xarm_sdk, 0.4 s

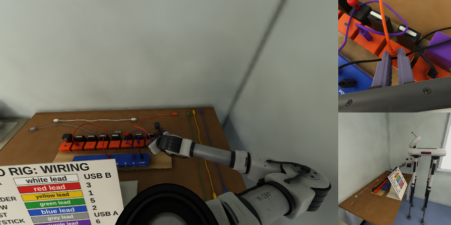R 620 74 874, 52 48 -71, 69 -72 1, 11. Base. Camera 250 -3 1477, 69 -3 -72, -4 -100 0
arm.set_servo_cartesian([620.3, 74.3, 873.8, 179.2, -45.0, 44.1])
arm.set_gripper_position(83)
base.move(0.0, 0.0, 0.0)

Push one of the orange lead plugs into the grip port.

arm.set_servo_cartesian([620.2, 74.2, 869.1, 179.1, -44.7, 44.2])
arm.set_gripper_position(0)
